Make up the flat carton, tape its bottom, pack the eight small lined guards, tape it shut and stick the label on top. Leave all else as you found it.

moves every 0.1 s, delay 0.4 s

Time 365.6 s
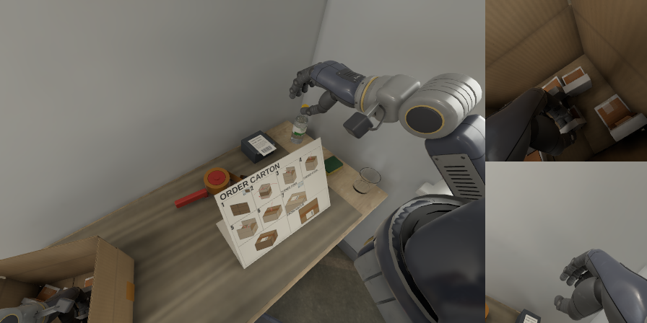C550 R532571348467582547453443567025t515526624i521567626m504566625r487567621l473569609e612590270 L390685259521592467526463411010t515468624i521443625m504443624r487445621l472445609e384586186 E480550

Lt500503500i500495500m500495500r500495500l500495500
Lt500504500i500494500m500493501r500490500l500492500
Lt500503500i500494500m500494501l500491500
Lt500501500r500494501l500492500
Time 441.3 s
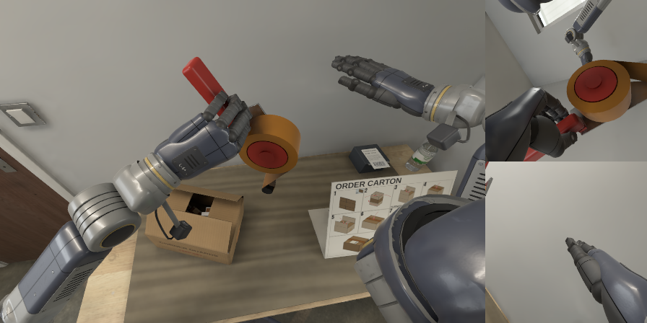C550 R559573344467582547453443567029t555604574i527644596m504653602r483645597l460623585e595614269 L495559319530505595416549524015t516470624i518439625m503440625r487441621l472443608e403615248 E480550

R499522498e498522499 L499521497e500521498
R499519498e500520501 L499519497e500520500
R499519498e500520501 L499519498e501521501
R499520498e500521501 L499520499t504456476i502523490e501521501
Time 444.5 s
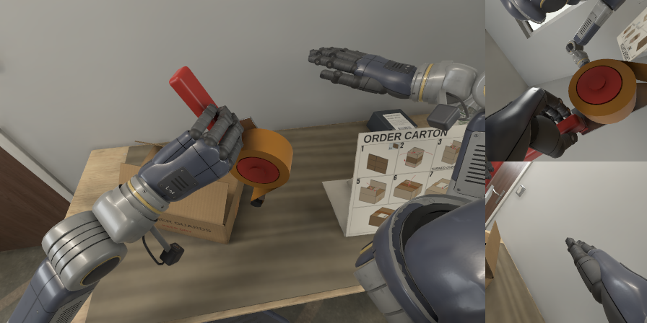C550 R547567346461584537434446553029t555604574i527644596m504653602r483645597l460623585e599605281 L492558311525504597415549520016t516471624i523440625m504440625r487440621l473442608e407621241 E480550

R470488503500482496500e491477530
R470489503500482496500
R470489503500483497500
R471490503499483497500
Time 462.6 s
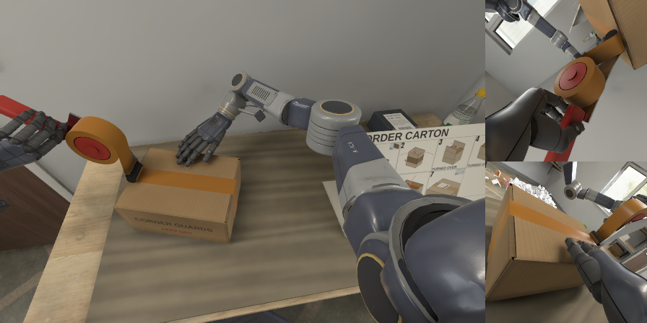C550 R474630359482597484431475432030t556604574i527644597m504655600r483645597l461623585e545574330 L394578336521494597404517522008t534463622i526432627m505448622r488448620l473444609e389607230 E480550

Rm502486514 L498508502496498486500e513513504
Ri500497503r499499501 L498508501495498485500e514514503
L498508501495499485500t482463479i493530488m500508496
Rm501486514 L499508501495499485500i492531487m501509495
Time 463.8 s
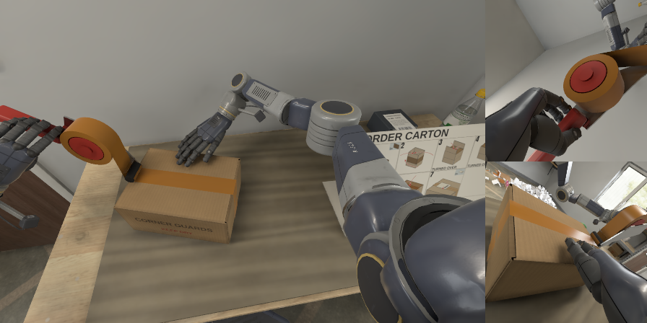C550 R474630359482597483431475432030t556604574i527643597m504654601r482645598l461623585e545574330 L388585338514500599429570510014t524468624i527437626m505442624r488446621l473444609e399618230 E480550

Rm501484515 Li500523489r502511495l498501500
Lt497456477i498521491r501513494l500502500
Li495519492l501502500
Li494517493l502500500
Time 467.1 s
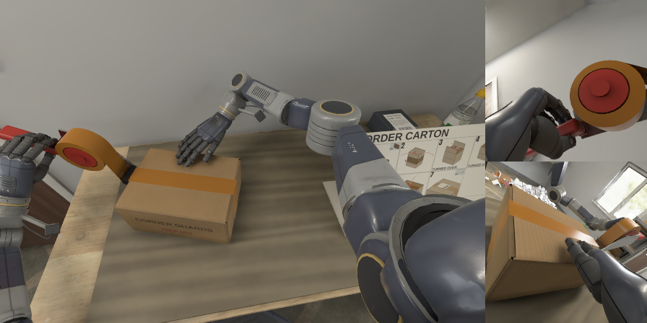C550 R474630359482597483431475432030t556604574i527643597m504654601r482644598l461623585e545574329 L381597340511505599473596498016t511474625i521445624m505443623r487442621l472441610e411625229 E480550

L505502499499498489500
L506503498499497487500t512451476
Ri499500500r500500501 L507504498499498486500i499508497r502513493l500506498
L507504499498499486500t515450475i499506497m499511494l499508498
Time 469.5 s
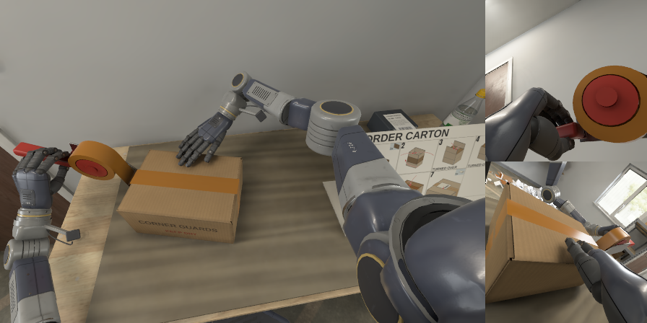C550 R475630359481597483432475431030t556604574i527644596m506654602r482645597l461623585e545574329 L382608339507506600494600495016t507476624i520447623m503443623r487439620l472436610e422630228 E480550

Rm491480516 L507504501
L508506501500501497500i500504498r501511495l495508499
Rm491479517 L509503500501502503500
L509497499502503510500
L508495498502504513500l496506499
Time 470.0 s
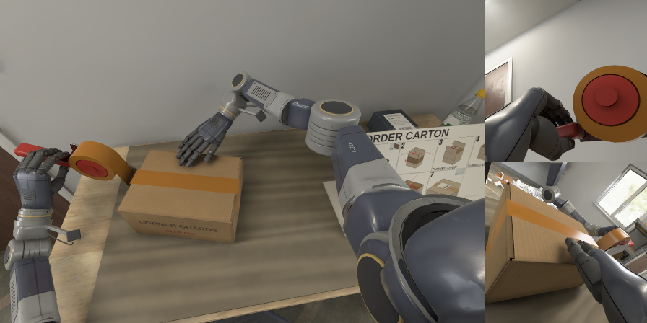C550 R475630359481597483432475431030t556604574i527644596m506653602r482645597l461623585e545574330 L382608339507506600494600495016t507476624i520447623m503443623r487439620l472437610e421630228 E480550

Rm492479517 L507494498502504514500m502513493
L505494498503504514500i500506498
L504494498503504514500
Rm492479518 L505493498502503515500i500509497
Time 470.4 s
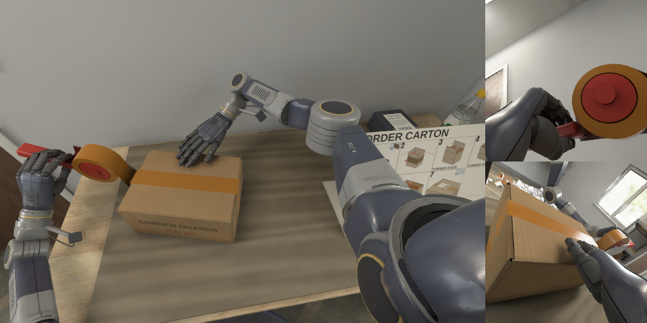C550 R475630359481597483433475430030t556604574i527644596m505653602r482645597l461623585e545574330 L383609339508505600486599496016t508476624i520447623m503443623r487439620l471438610e420629229 E480550

L507491499502502516500e487493500
L509489499502501516500t514452474i499512495l500502499
Rm492480517 L509487498502501516500
L505486498502501516500t511453474i499515494m498515491r501508496l504500500
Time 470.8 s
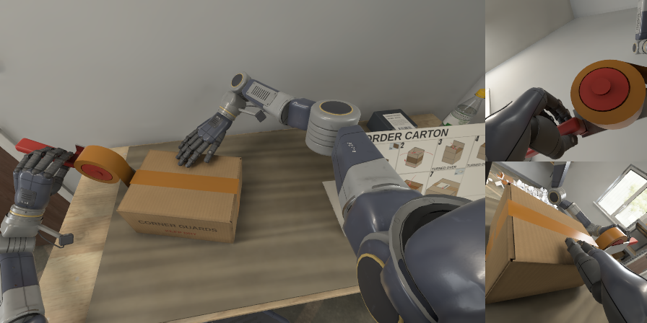C550 R474630359481597483433475430030t556604574i527644596m504653602r482645597l461623585e545574330 L385607338512503599462592502016t514474625i521444624m506443623r487441619l471441610e413626232 E480550

L500485499502501516500
L494482501502501517500t508454475
L490478501502500516500t505455476i498518493m503514493l501502500
Rm493480518 L490467501501500510500t502457477i498521492
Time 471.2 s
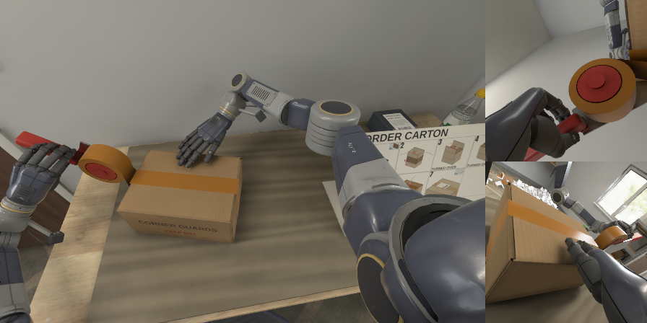C550 R474630359481597483433475430030t556604574i527644596m504653602r482645597l461623585e545574330 L389603337514503599436576507015t520472624i521441625m507442623r487443618l469443609e409624231 E480550

L493456500500500504500t499459478i498523491m504514493r501503499e481484503
L497449500500500499500t499459478m504514492l500499500e482484503
Ri500499501m493481517 L499446499e484484505
L500443499500500496500t498459478i502521492e484482507
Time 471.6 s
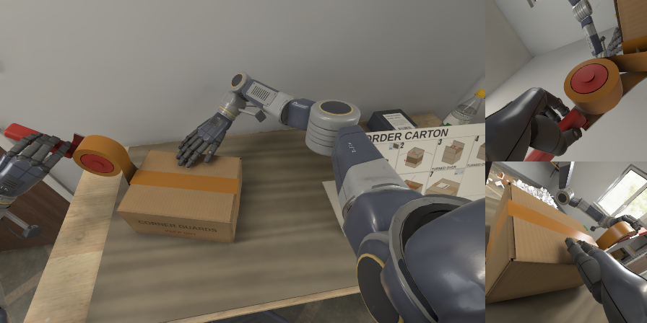C550 R474630359481597483433475430030t556604574i527644596m504653602r482645597l461623585e545574330 L387595337514504599418556510012t526468624i521437626m501444622r488448616l473443609e402619233 E480550

Rm493481516 L500447499t496459478m504515491e485482507
L500468500501500497500e491489505
L500489500t495459478m502515491r500502499l500501500e498497502
Rm494480517 Lt493458477m498515491e501500501
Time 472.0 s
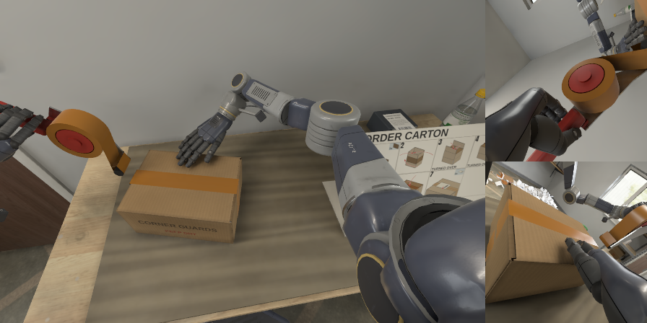C550 R475630359481597483433475430030t556604574i527644596m504654602r482645597l461623585e545574330 L385574338515505599416553510011t525468624i517438626m501445622r488449616l473443609e394612235 E480550

Li501517493m497515492
hold
Lt495456477m503517490l500499500
L499500500
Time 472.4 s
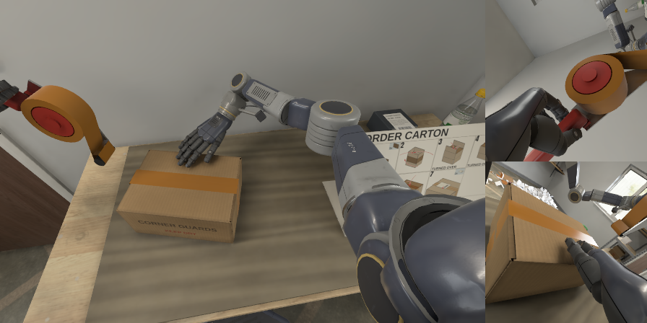C550 R474630359481597483433475430030t556604574i527644596m504654602r482645597l461623585e545574330 L385559338515504599417555510013t526469624i519440626m507442623r488447617l473443609e390607236 E480550

L499501500
hold
Lt495454476i498515494m502517490r501506498l500501499
Ri500499501
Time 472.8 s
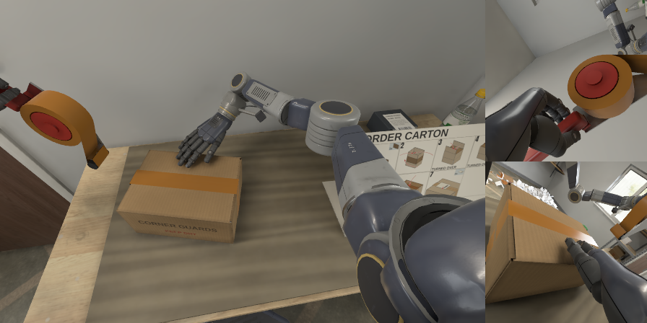C550 R474630359481597483433475430030t556604574i527644596m504653602r482645597l461623585e545574330 L385560338515504599417555510014t522471624i522440625m504442623r488444618l473444609e390607236 E480550

hold
R499508500 L500498500
R499504500e497493501 L500494500t495455476m504518489e499494501
R499498501e497487501 L500488499e499489501
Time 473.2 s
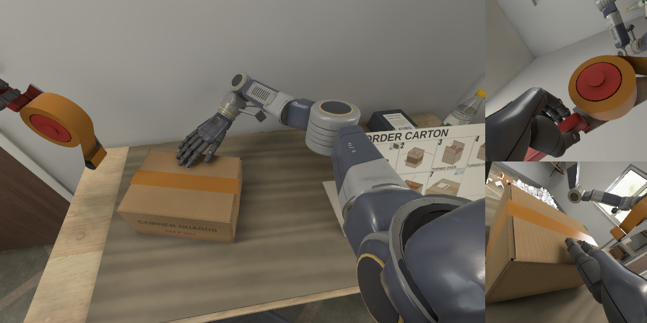C550 R474630359481597483433475430030t556604574i527644596m504653602r482645597l461623585e545574330 L385560338515504599417556510015t520472625i521441625m503443623r488443618l473443609e390607236 E480550

R499491501e497481500 L500483499e500484501
R501485500i500501500e498478500 L500479499e500480501
R502479500m498484511e499475501 L501474499500500500500e499476502
R502475499m498491505e499475501 L502472498t495454476m503517490e498476502
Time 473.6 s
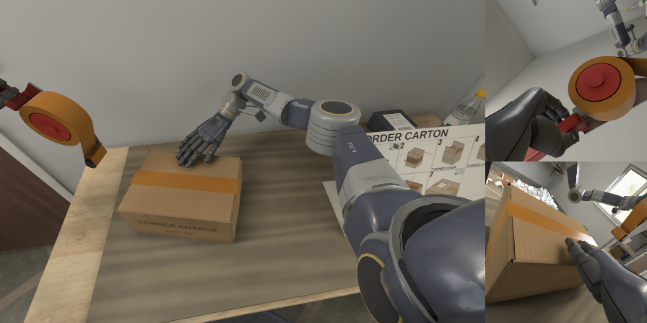C550 R475630358482597483433475431029t556604574i527643597m504652603r482645597l461623585e545574329 L385560338515504599417556510015t518472625i520441625m502442623r488443618l473444608e390607236 E480550

R501475498i500501499m503507495e498477500 L503474498e499478502
R501477498i500501498m505515489e497479500 L502477498e500479502
R501479499m506514489e496480500 L501479499t494454476i500514495m500516492e500479502
R501480499m503510491e495481500 L501480499e500480501
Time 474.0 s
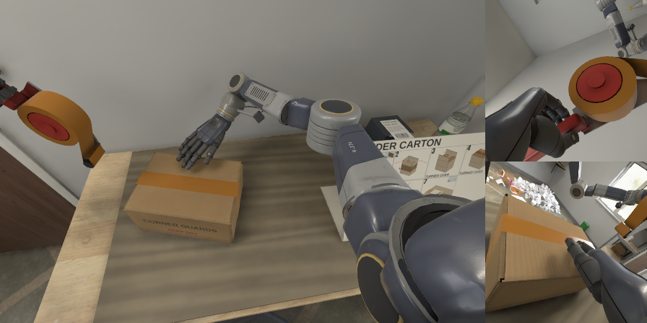C550 R475631358485598485431479431022t556604574i527644597m498638616r482645597l461623585e546572329 L385559337515504599418556510015t518472625i520441625m502442623r488443618l473443608e390605236 E480550

R501480499i500501498m501507493e496481500 L502479499e500480502
R501480498i500501498m500505495e496481500 L502479499t494453475i500512495m498514492e500480502
R502479498i500502497e496481500 L502478499e500479502
R502479498i500502497e496480500 L501478498e500478502
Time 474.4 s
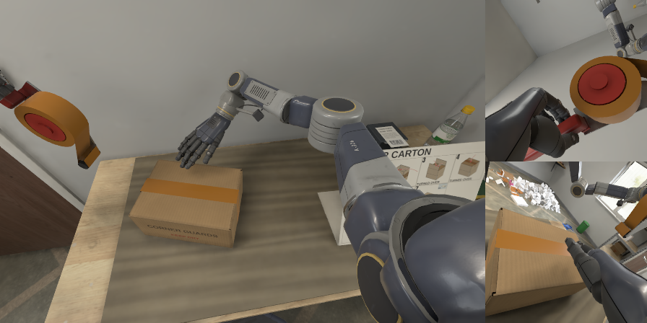C550 R475630359486598486430481431025t556604574i527643598m503645610r482645597l461623585e546572329 L385558337515504599417555510015t517473625i520442625m506442623r488442619l473442609e390606236 E480550

R502479498e495479500 L501478498m501517490l501503499e500478501
R501479499e495480500 L502478499e500478501
R501478499e495480500 L502477499e500478502
R502478498e496479500 L502477499m504518490l502502500e500478502
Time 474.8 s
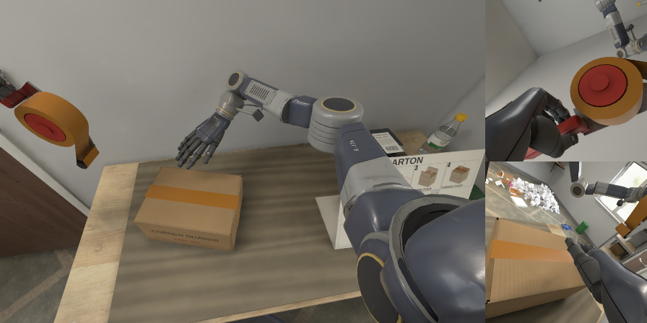C551 R475630358487598487430481431028t556604574i526641600m504653602r482645597l461623585e546572329 L385558337515504599417555510016t515473625i520442625m504442623r488441619l472441609e390606236 E480550

R502478498e496479500 L502477499e500478502
R502478498e495480500 L502478498e500478502
R501479498e495480500 L501478498t498453476i500510496m497514493r501509496l502504499e500478501
R501482498e494481500 L501481499t499453476i500509497m496512494e501479501
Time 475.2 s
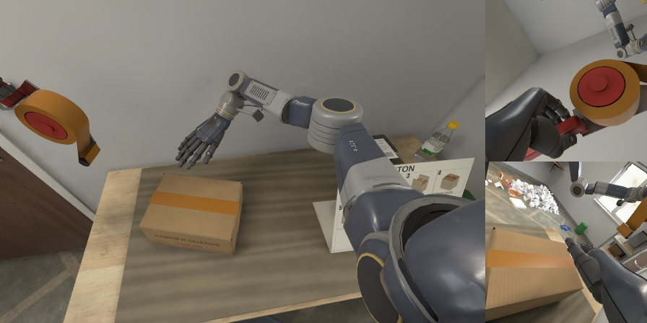C551 R475631359486598487430481431028t556604574i526641600m504653602r482645597l461623585e546571329 L385558337515504599417555510016t513473625i520442625m500442623r487442619l472442609e390605236 E480550

R502486499e494484500 L502485499m498514493e501483501
R502491499e494490500 L502491499t500453476i500511496m501516491e501490501
Le500496502
Lt501453476i499510496m499515492
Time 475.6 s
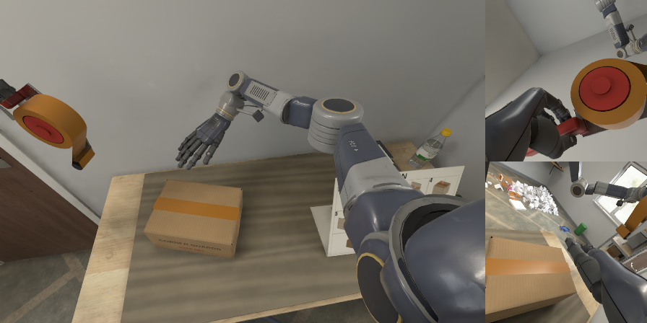C551 R475631358486598486430481431028t556604574i526641600m504653602r482645597l461623585e546573329 L385559337515504599417555510016t512473625i521443624m507442623r488441619l472440610e390607235 E480550

Lm497514493r501508496
hold
L502497498
R505495499500502501500 L508497497t502453476m500516491r501508497
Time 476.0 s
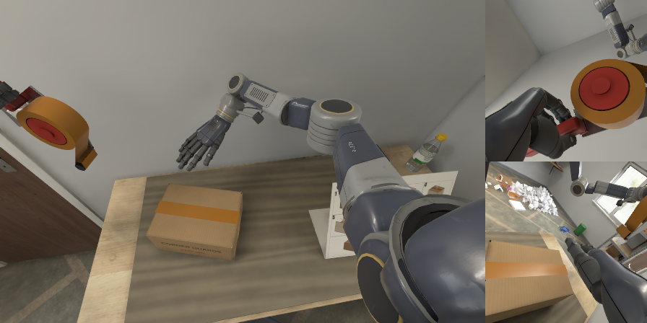C550 R475632359486598487430481431028t556604574i526641600m504653602r482645597l461623585e546573329 L385560337515504599417555510016t512473625i521443625m508442622r488441619l473440610e391607235 E480550

R515486501499508503500 L526497494500501500500
R526477504499514506500 L544496492m498515492
R531474505499516507500 L552495491500502501500m495513494
R532474505498516507500e545496489 L553495490t502453476m497514493e511513493
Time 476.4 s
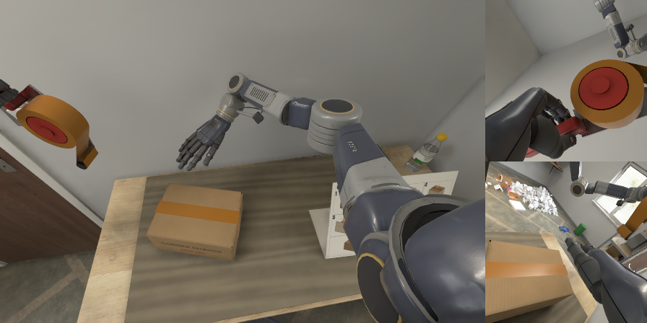C551 R475632358487598486430481431028t556604574i526641600m504653602r482645597l461623585e546573329 L385560337515504599417555510016t512473625i520443625m505442623r488441619l472440610e391607235 E480550

R529474505498516506500 L550496490500502500500i500511496m500516491e510511493
R527475505498516506500 L547497490500503500500e511510496
R526474505499516506500 L547497490500503500500e511509498
R527474505499516506500 L548497491500502500500t503453475i499510496m496514492e511509499
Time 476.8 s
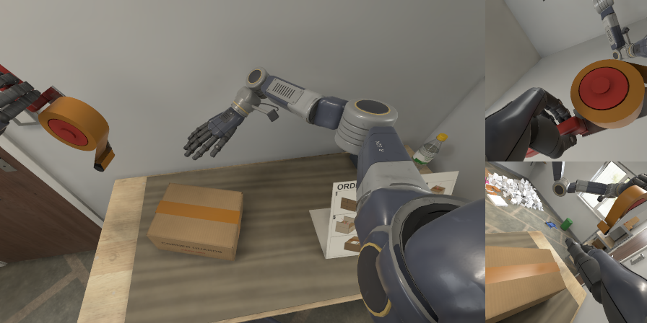C551 R483624360478597489421475444028t556604574i526641600m504653602r482645597l461623585e564572327 L401559335516504599417554512016t513473625i521442625m505442623r488441619l472440609e396613233 E480550

R528474504499516507500 L549497490501502500500e510507500
R528475504498516507500e528508478 L549497490501503500500
R527475504498515506500e524512477 L549497490500503501500t504453476i499511496m500516491r501507497l502504499
R527475504499515506500e523506477 L548497490
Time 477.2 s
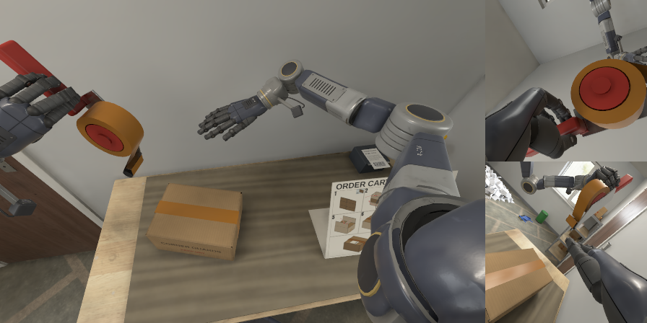C551 R495613364467594493412466466028t556604574i526641600m504653602r482645597l461623585e582570320 L422558331519505598416553514015t513473625i522443625m509442622r488441619l473440609e400618230 E480550

R526474505499516506500e522501477 L547496490500502500500
R526475504499516506500e521498477 L547496490500503500500i500513495
R526475503499516506500e519497477 L548497489500503500500
R526474504498516507500e517497477 L547497489501502500500
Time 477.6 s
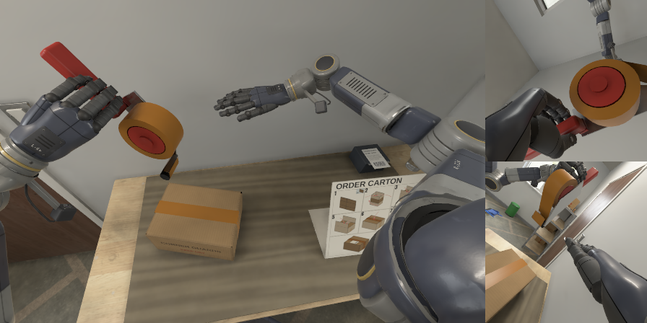C550 R506602367457590500410457489028t556604574i526641600m504653602r482645597l461623585e595572310 L443557328523505597416552517016t513472624i521442625m504442623r488441619l472441609e403621230 E480550

R526474504498516507500e515497478 L547496489501502500500
R523478503499514505500e512495482 L548497490500502500500
R512487501500508503500 L548497490500503500500
L541497491
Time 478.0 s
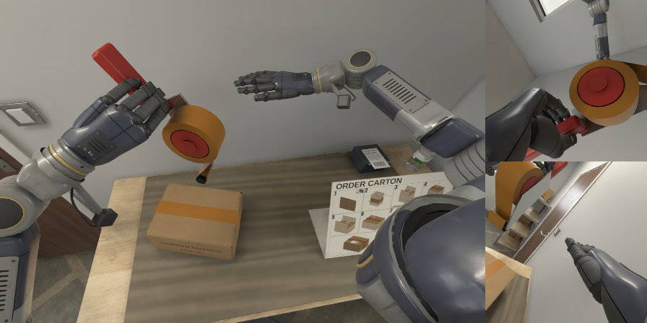C550 R518591369450586511415449511028t556604574i526641600m504653602r482645597l461623585e605572299 L464557324526505596416551520015t514472624i520442625m504442622r488441618l473442609e404620234 E480550

L522497494
hold
hold
hold
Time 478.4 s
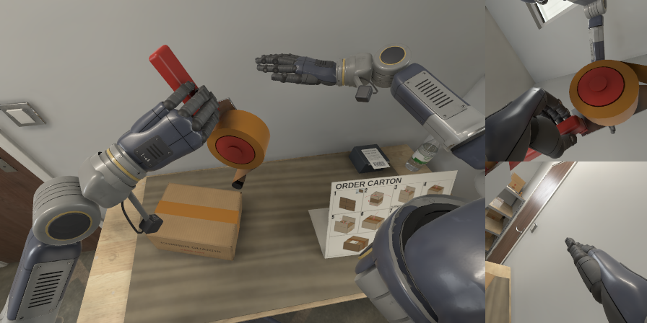C550 R526582372446582519423443528028t556604574i526641600m504653602r482645597l461623585e610570291 L486556321529505596416550523015t514472624i521442625m504442622r488441618l473442609e408620244 E480550

hold
Lt505454476m501517491r500505498l500503499
L500498498500500500500
hold
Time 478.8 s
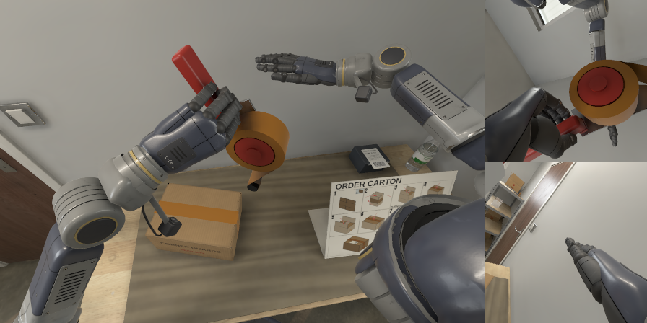C551 R526582372446582519423443528028t556604574i526641600m504653602r482645597l461623585e610570290 L491555319529505595416550523015t514472624i521442625m504442622r488442618l473442609e412621247 E480550

L499498497i499511496m495515493
hold
hold
L499499498i499513495m499517491l501503499
